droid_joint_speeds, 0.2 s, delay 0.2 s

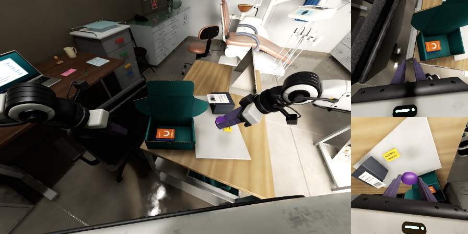R joints 111 78 -119 127 -96 54 8, 431 -255 933, 35 30 -89, -67 74 -1, 56. L joints 97 63 -102 130 -102 63 -119, 425 177 940, 31 -25 -92, -18 -96 21, 26. Torso joints 368. Base. Head -7 50. Camera 146 -10 1333, 64 -8 -76, -12 -99 0

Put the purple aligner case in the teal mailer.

[-0.29, -1.20, 0.27, -0.05, -0.55, 0.16, 1.65, 0.61, -0.01, 0.00, -0.01, 0.02, -0.03, 0.00, 0.02, 0.80, 0.007, 0.000, 0.000, 0.00, 0.00, 0.00]
